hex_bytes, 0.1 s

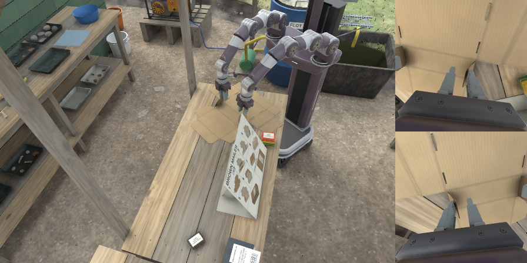R 66 1211 1297, 4 99 -10, 60 -10 -79, 29. L 171 1211 1163, -9 99 7, 60 11 -79, 29. Base. Camera 1288, -6 76 65, 100 8 0

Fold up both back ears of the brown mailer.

80387485979D7FF802B077E97908538648027FEB1E800800800
